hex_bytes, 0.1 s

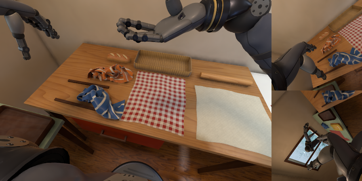R 3 72 294, -84 -55 2, -55 84 2, 96, tips 15 -12 123, 21 106 124, 4 106 125, -13 107 122, -28 104 102. L -286 195 331, 0 100 0, -26 0 -97, 96, tips 15 12 123, 21 -106 124, 4 -106 125, -13 -107 122, -28 -104 102. Base. Head 15 52. Camera 1408, 0 79 62, 100 0 0

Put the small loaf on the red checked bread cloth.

87B6857719F29E2A4D000800800800800800800800800800800800800800800800800800800800800800000800800800800800800800800800800800800800800800800800800800800
